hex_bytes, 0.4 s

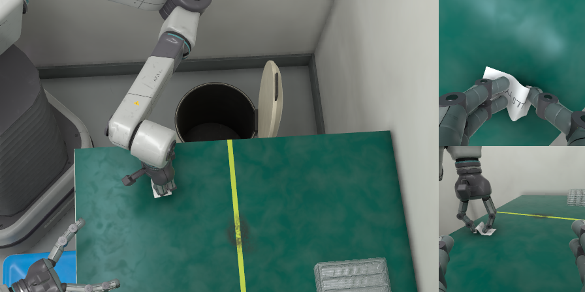R -178 1521 304, 85 7 52, 52 3 -85, 126, tips 0 -75 146, 12 74 147, -12 74 147. L -55 1597 493, 0 100 0, -52 1 85, 19, tips 0 25 146, 12 -11 146, -12 -11 147. Camera 2364, 5 94 34, 100 -5 0

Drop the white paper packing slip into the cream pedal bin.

8007FF8028018008000008008008008008008008008008007FD8067FE8008007FFFFF8007E17F7800845802800840803
